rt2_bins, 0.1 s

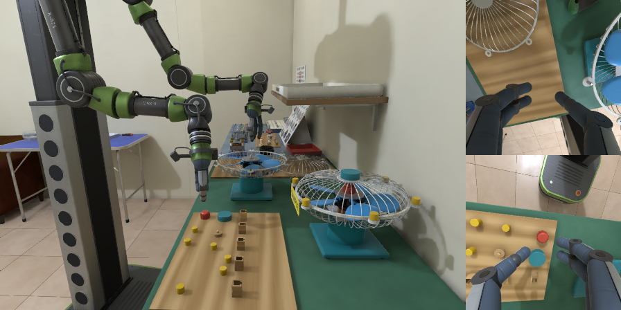R 482 -193 97, -7 12 -99, -38 92 13, 40, tips 0 -29 145, 12 28 147, -12 27 146. L 557 266 173, 0 0 -100, -18 -98 1, 36, tips 0 27 146, 12 -26 146, -12 -26 147. Base. Camera 764 -911 407, -24 94 -25, 97 24 -3

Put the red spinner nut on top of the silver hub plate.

0 128 128 122 128 128 130 174 128 128 128 128 128 128 128 128 128 128 128 128 128 128 128 183 128 128 128 128 128 128 128 128 128 128 128 128
